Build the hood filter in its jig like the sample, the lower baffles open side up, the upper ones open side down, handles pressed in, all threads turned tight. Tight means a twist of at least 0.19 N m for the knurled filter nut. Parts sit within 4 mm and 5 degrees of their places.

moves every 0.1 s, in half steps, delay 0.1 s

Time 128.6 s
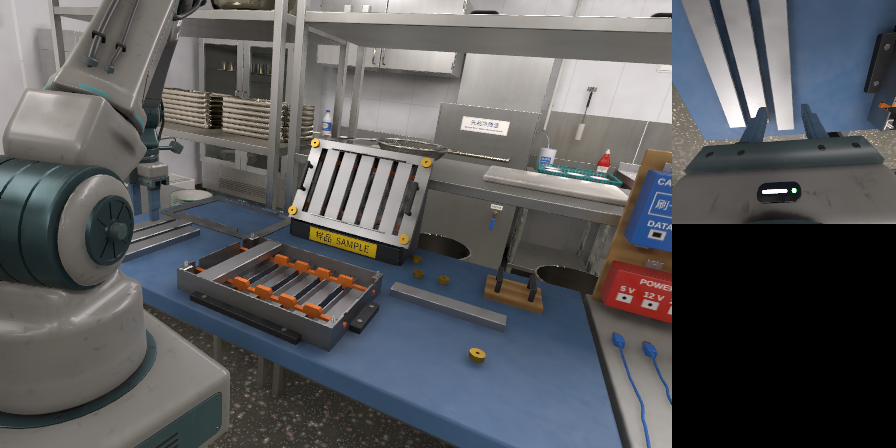C519 R399583456500600500589500455048e438468398

R498572503502500501500
R501568503e498536531
R502554501
R501538498
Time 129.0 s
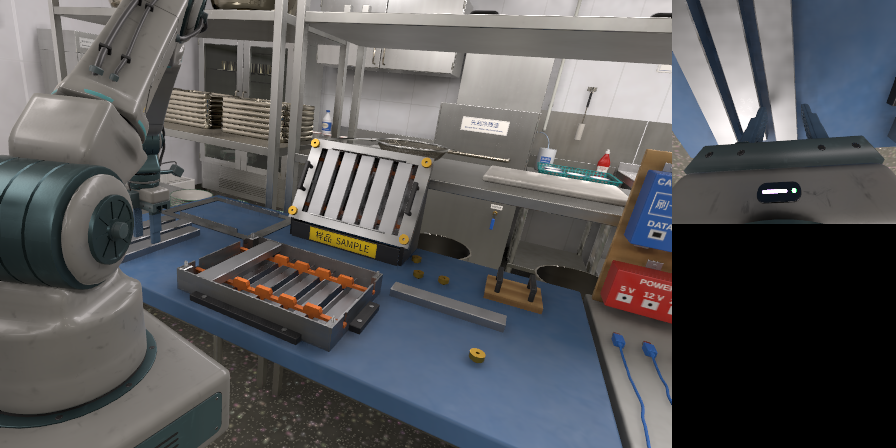C519 R398597456500600500589500455048e436476405

R499524497
R500510500
hold
hold
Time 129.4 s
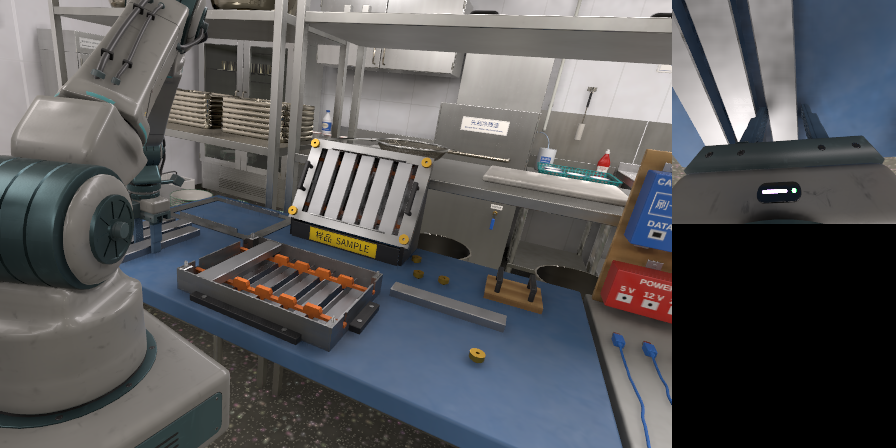C519 R398601456500600501589501455048e435479407

R500500500500500500460
R500500500500500500460
R500500500500500500490
R500500500500500500490
R500500500500500500490
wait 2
R500478500
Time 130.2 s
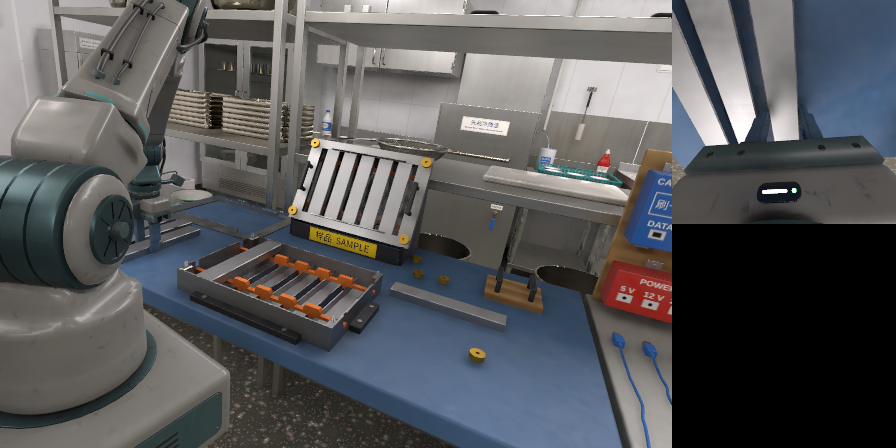C519 R398601456500600501589501455040e435479407

R501452498
R504424498
R513410494
R540424480
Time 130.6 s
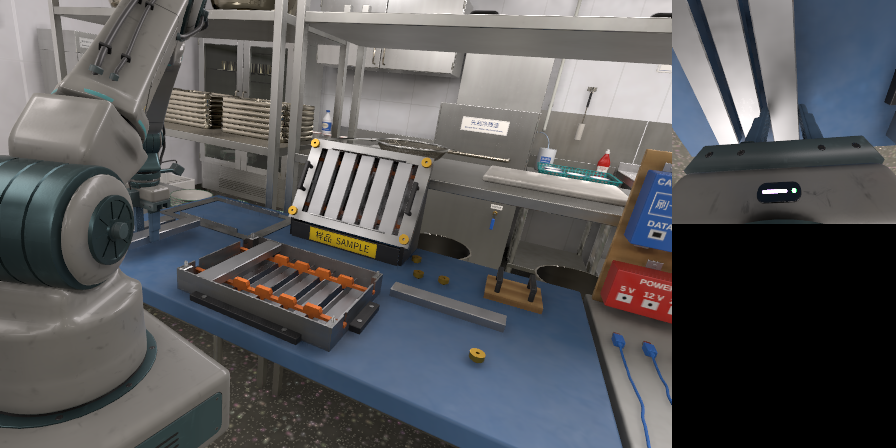C519 R399592456500600501589501455040e437474403

R569452466501500498500
R587478459
R593496457501500498500
R595504457e547476460
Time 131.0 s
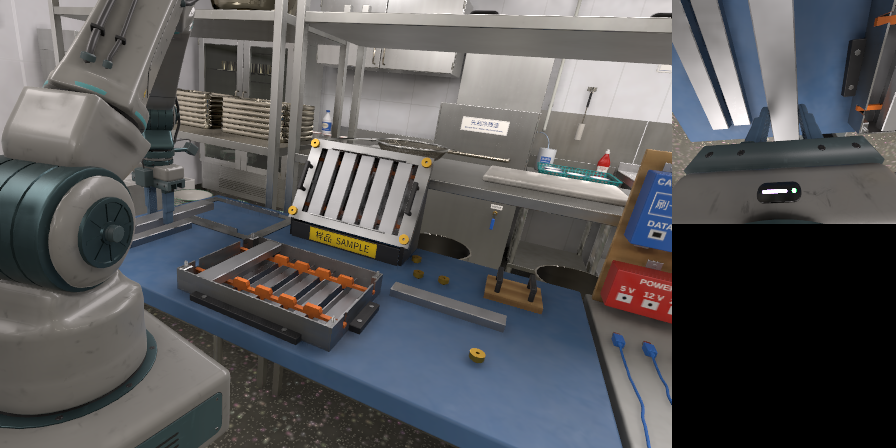C519 R411580450500600501589501455040e444463392

R596504455501500498500e545478459
R596502455e539478458
R594502456503500499500e534480458
R594504456e534482458
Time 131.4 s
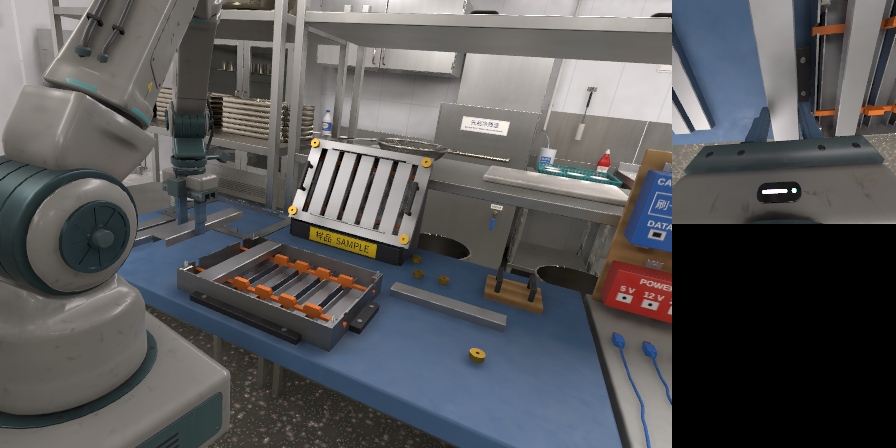C519 R432581440501600502589501455040e453458383

R595502454502500497500e533484459
R594502456e532488461
R590502458501500498500
R580504464
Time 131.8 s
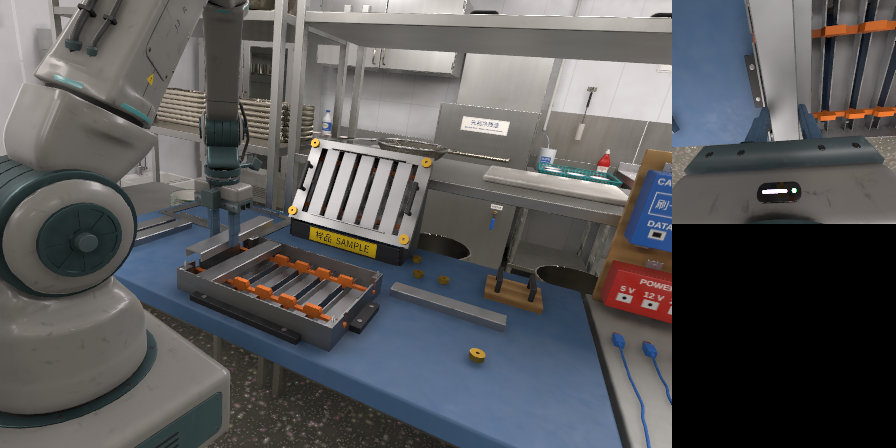C519 R453582431502600504589500455040e461454374

R564502470501500498500
R543500479
R526500487
R513500494
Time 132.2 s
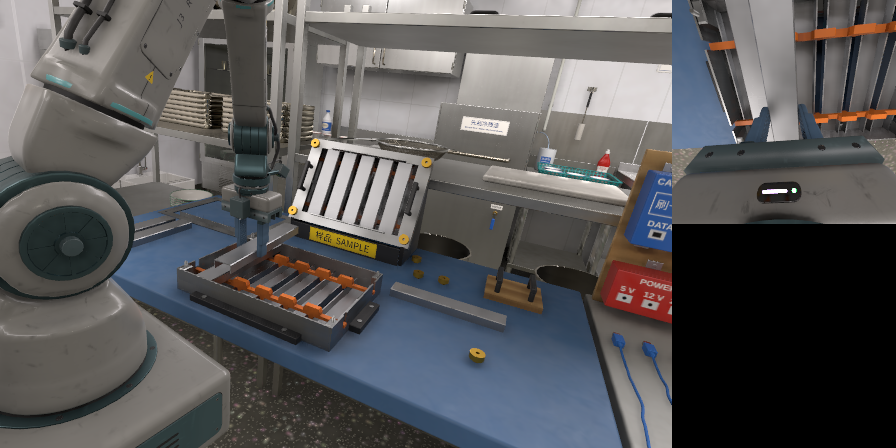C519 R467582424502600505589501455040e466453368

hold
hold
hold
R503514499
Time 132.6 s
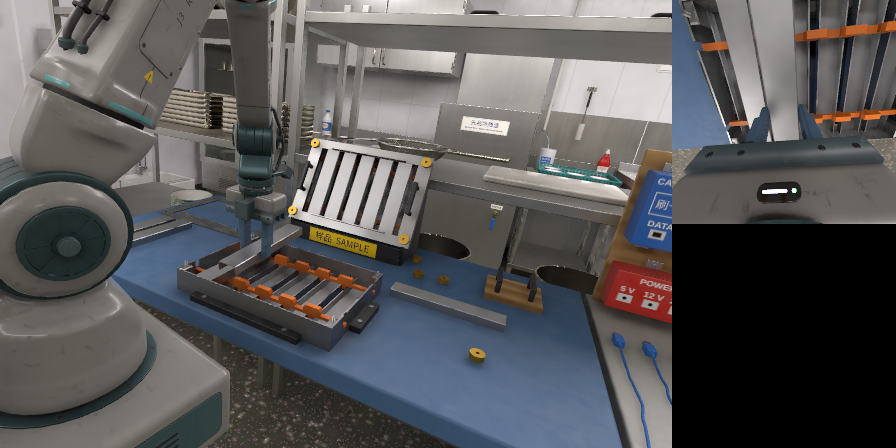C519 R468582423502600505589500455040e466453367

R503528499
R500534500
R498530499
R497520494
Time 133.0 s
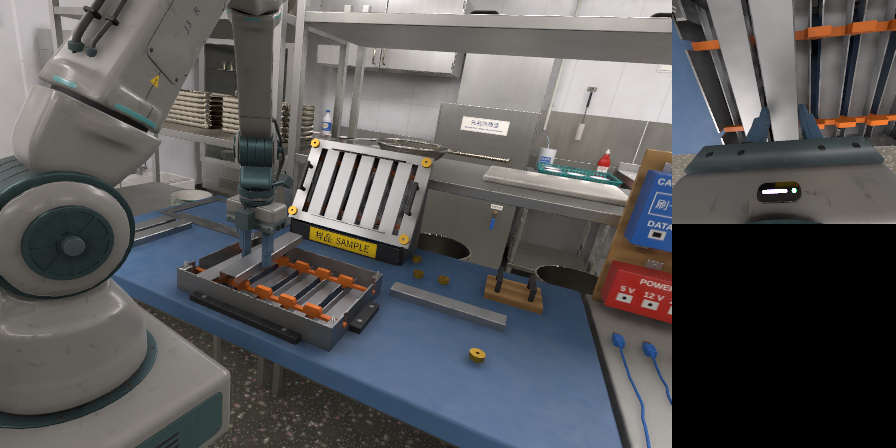C519 R469588423502600505589500455040e468456371

R496508491
R497506494499500502500
R499508497496500502500
R502512501494500503500
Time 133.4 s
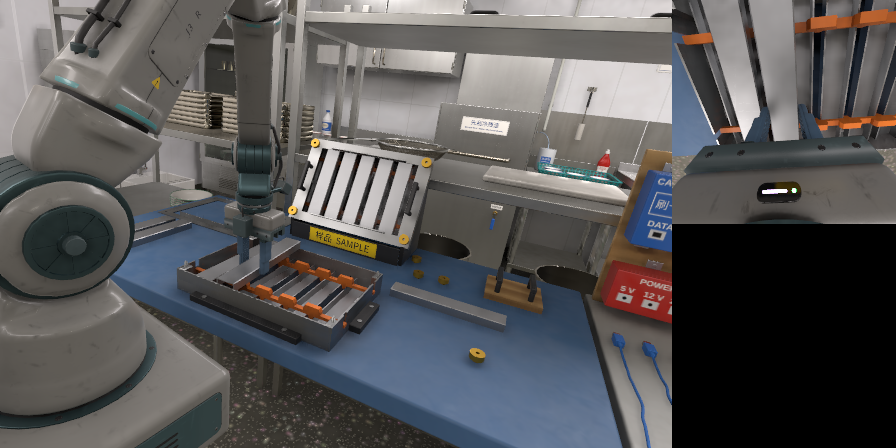C519 R468591422501600504589501455040e468457373

R500512500495500501500
R500512500497500501500
R500514500
hold
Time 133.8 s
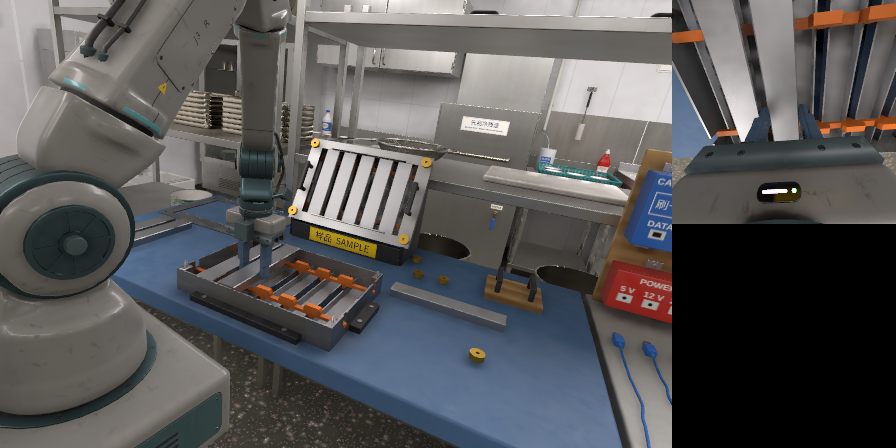C519 R468594422500600501589500455040e470459376

hold
hold
R502500501500500500510
R502500501500500500504
hold
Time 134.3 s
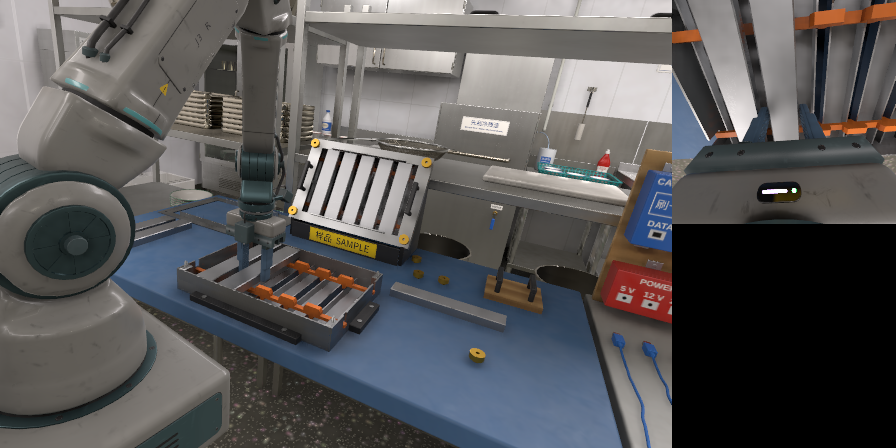C519 R468594422500600501589500455050e471460377

hold
hold
hold
R500476500
R495450501
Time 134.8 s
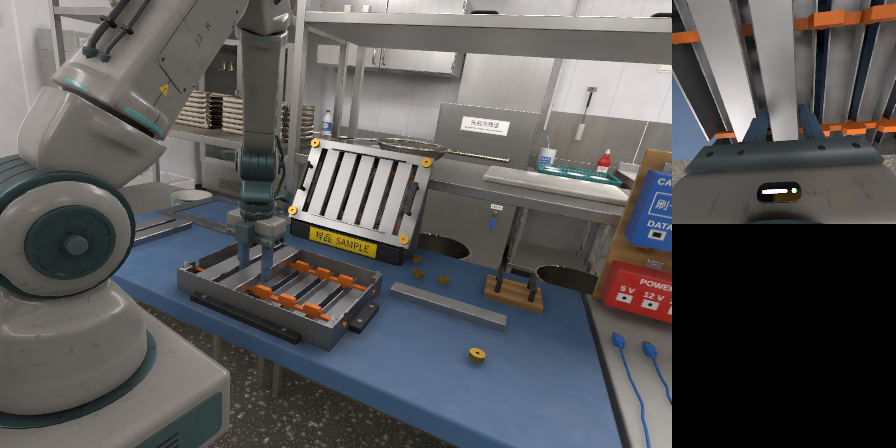C519 R468594422500600501589500455044e471460377

R474434513
R450436529
R425460544
R408486553500500500504e473508533
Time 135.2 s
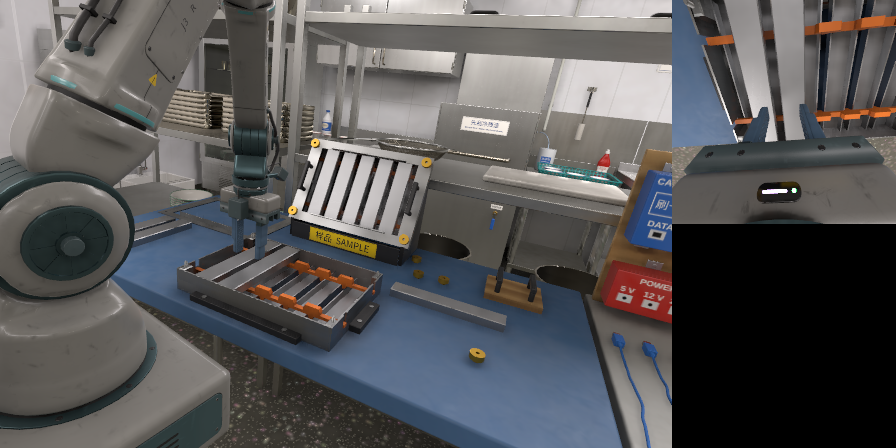C519 R463582425500600501589500455044e465454370

R404500557e474516547
R404500557
R402498556
R403500554
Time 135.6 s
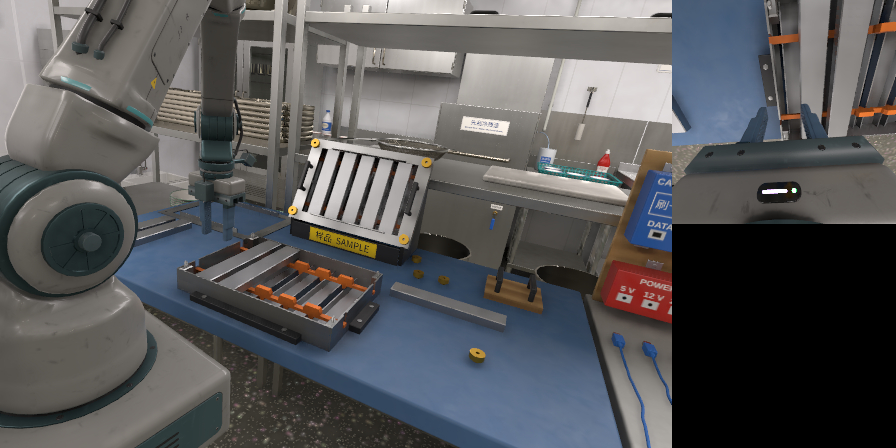C519 R442580437501600500589500455048e458457379

R405500555
R405500555499498502500
R402498556
R404498557
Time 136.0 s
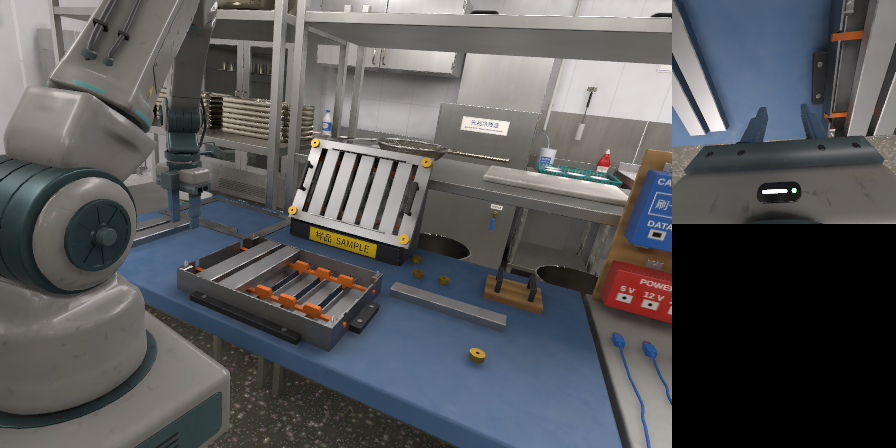C519 R421580449501600500590499456048e449462390

R405500555e458538547
R408500553e457542545
R419500547e457538537
R431498538e462532529
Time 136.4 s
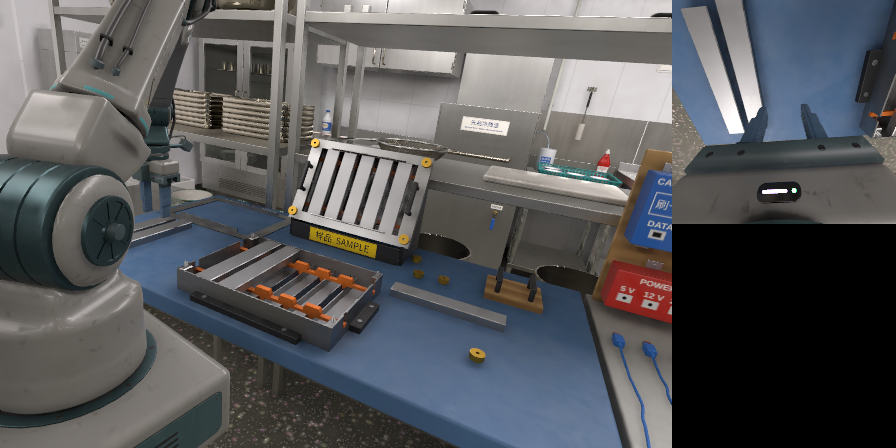C519 R401580461500600500590499456048e440471400

R453498528
R472500516
R489500507
R496500502
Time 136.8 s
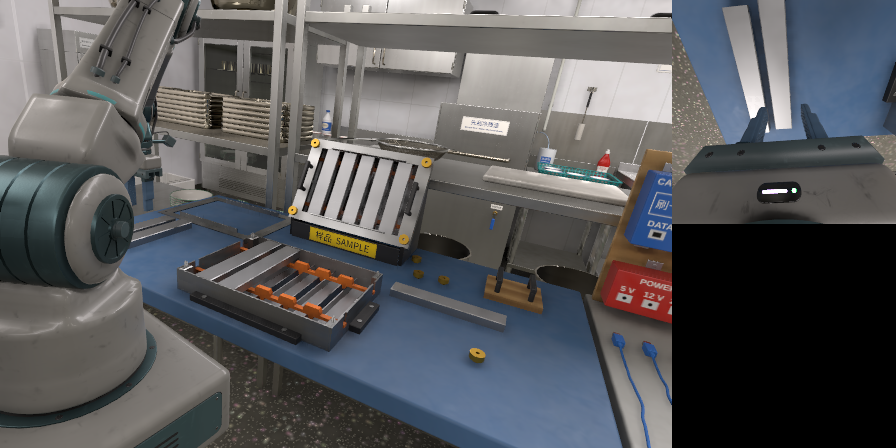C519 R389580467500600500590499456048e433476405

hold
hold
R500518500
R500538500
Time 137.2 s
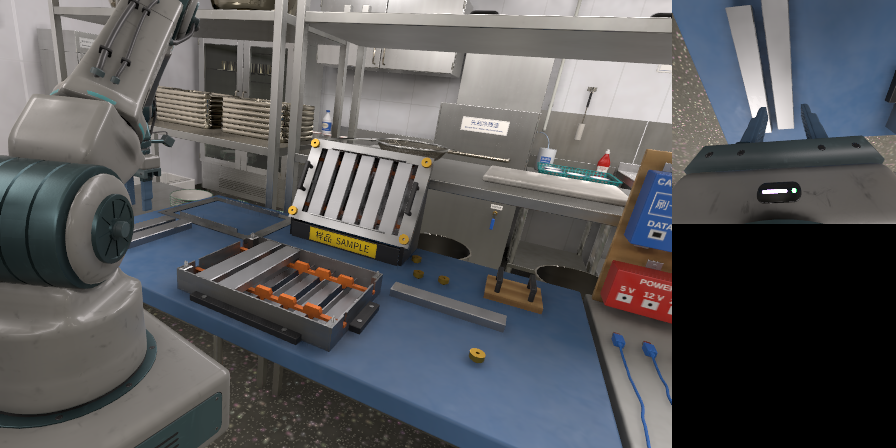C519 R389580468500600500590500456048e433477405

R500560500500502500500
R500570500
R500568500
R500556500
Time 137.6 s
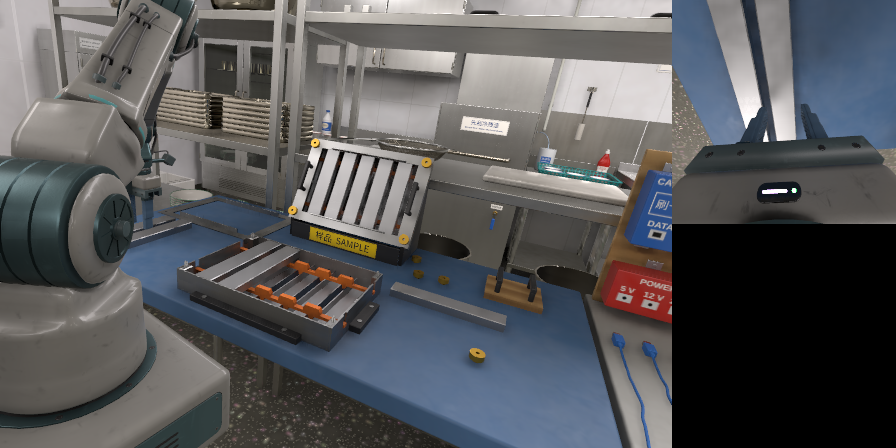C519 R389594468500600500589500455048e431482409

R500538500
R502522501502500501500
R502510501
hold
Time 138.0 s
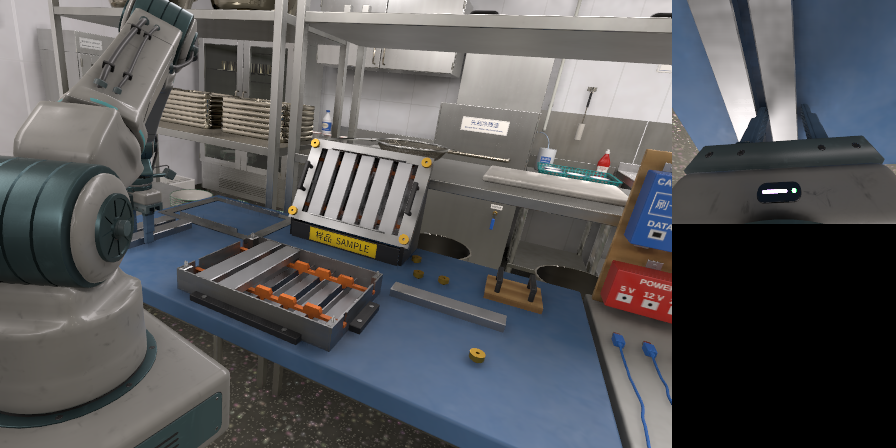C519 R389601468500600500589500455048e430487412

hold
R500498500500500500460
R500498500500500500460
R500500500500500500461
hold
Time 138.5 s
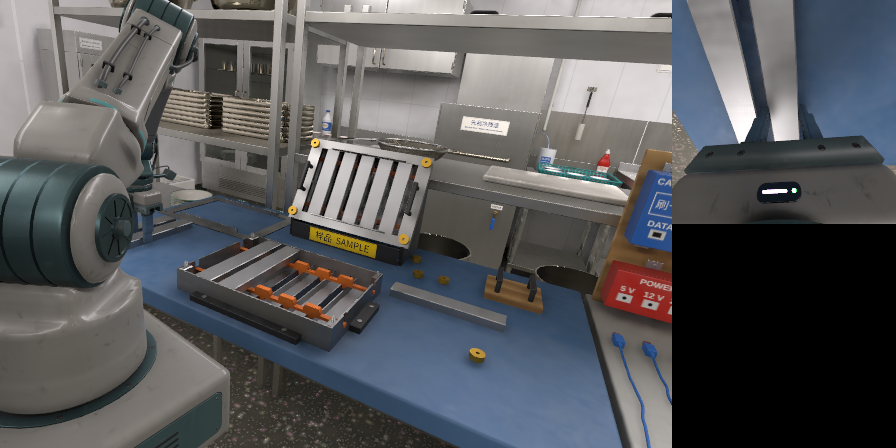C519 R389601468500600501589500455039e430487412

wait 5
R500476500
R501448498
R505420496e520460474
R515408490
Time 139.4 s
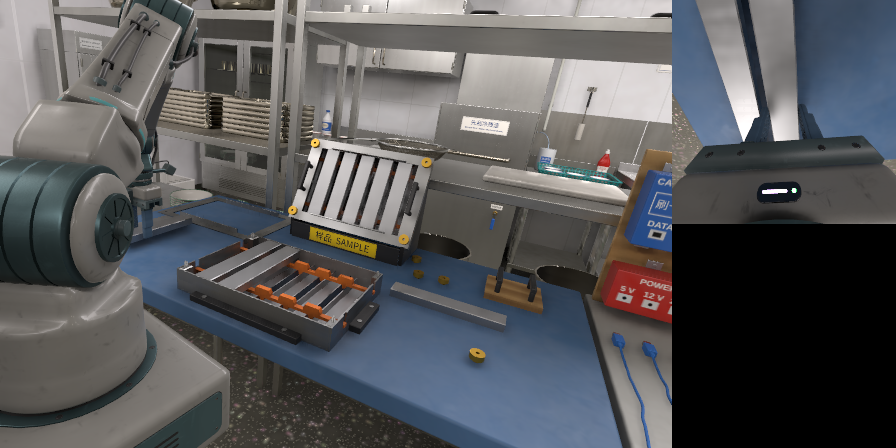C519 R389596468500600501589500455039e430484411

R545426475
R571456458
R590482451501500498500
R593496448
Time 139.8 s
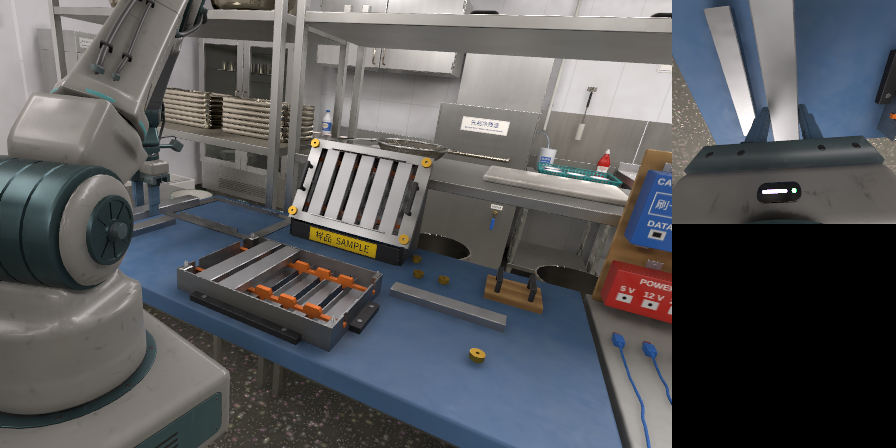C519 R398581463500600501589501455039e438472402

R594502447501500498500
R596502448
R596502448
R593502448501500498500e545474455
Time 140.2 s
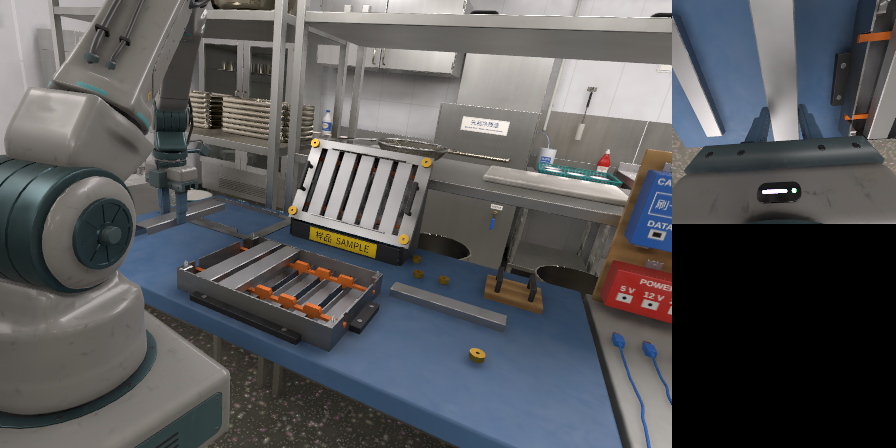C519 R418581452500600502589500455039e448463391

R593502448
R594502447501500498500
R594502447
R594502447501500498500
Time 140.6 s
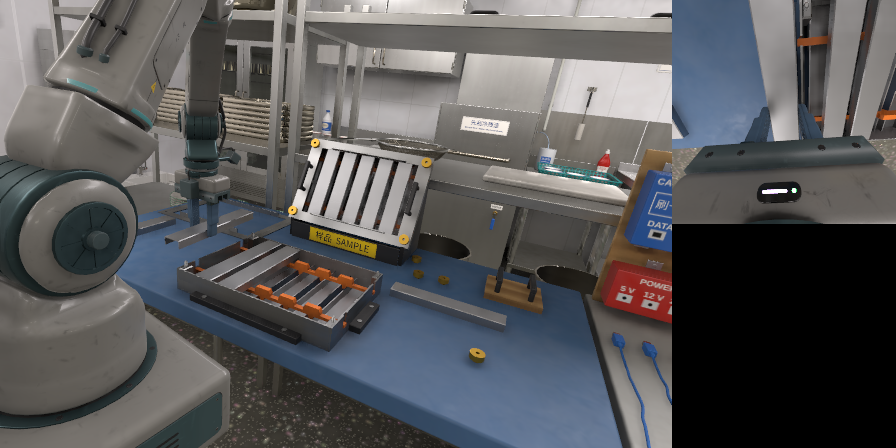C519 R439581440501600503589500455039e457458381

R595502449
R595502449501500498500
R594502447501500498500
R592502447
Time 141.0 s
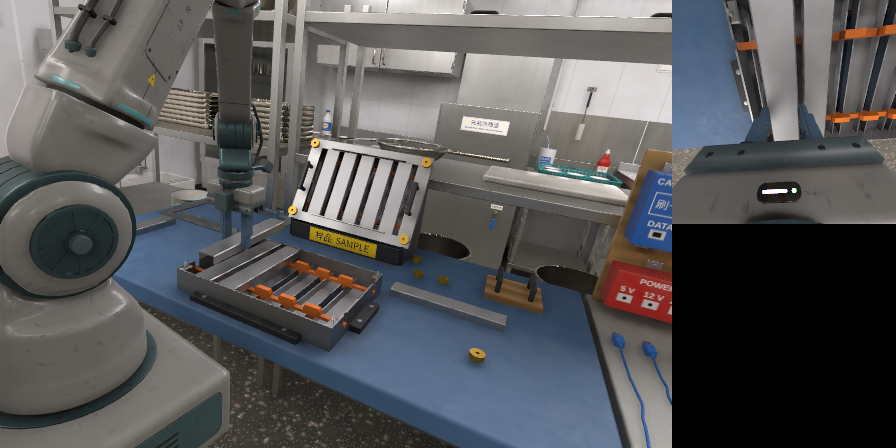C519 R459582429501600504589500455039e464454372

R580502455501500498500
R565502464
R545500475
R528500484
